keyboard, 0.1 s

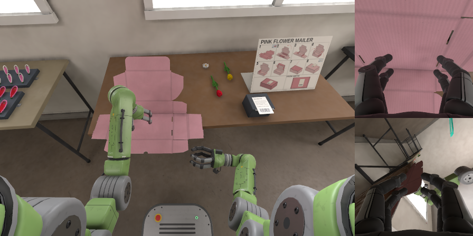R 79 740 285, -99 2 14, -13 -50 -86, 30, tips 18 -23 147, 18 23 147, -18 23 147, -18 -23 147. L -196 646 443, 0 96 29, -100 1 -4, 95, tips 18 57 148, 18 -54 149, -18 -56 149, -18 56 149. Base. Head 0 55. Camera 1465, 0 82 57, 100 0 0

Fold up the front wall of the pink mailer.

R> a17 f1 w3 x1 L> f13 w7 k3 z12 thumb 0 6 -1 index 0 -9 -1 middle 0 -9 -1 ring 0 9 -1
